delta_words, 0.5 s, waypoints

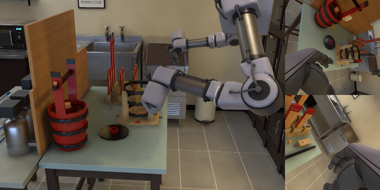R 217 524 1886, 25 96 7, -25 -1 97, 32, tips 15 23 124, 23 70 125, 5 70 125, -11 40 66, -27 38 59. L 70 432 1109, 54 9 83, 65 -67 -36, 96, tips 15 12 123, 26 -105 124, 5 -106 125, -16 -106 122, -40 -102 103. Base. Camera 795, 0 37 93, 100 0 0

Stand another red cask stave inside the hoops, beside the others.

R right 0 tipaway 0 close 1t500500500i500500500r500500500l500500499 L away 1 tipaway 0t500500500i500500500m500500500 B430359629
